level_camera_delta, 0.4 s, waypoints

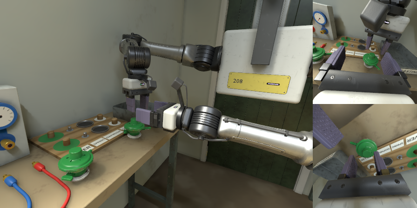R -63 165 548, 0 100 0, -75 0 -67, 46. L -15 153 470, -87 0 49, 49 0 87, 94. Base. Camera 294, 1 27 96, 100 -4 0

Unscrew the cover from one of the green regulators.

R487554508500500500500 L500500500500500500500 B500500500
